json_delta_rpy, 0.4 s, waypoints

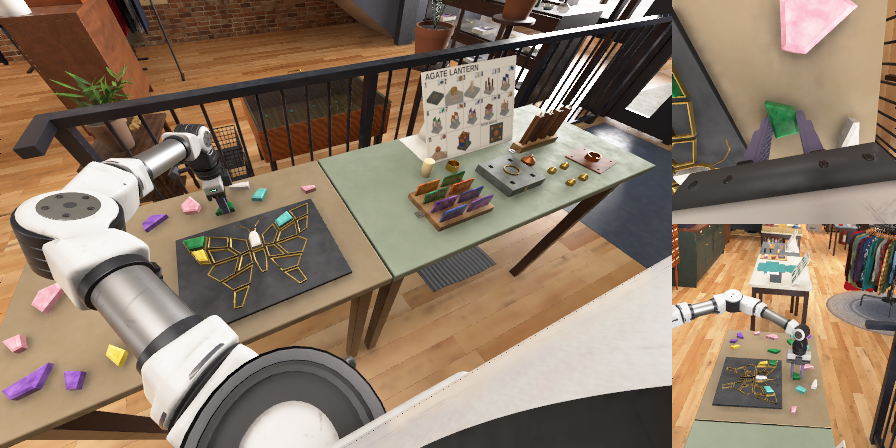R 875 62 22, 0 0 -100, 100 -3 0, 34. Base. Camera 241 -31 575, 59 -26 -76, -40 -92 0

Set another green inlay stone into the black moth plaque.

{"arm": {"position": {"x": -6.5, "y": -11.7, "z": 37.1}, "rotation": {"roll": 0.1, "pitch": -0.1, "yaw": -10.0}, "grip": 0.20}}
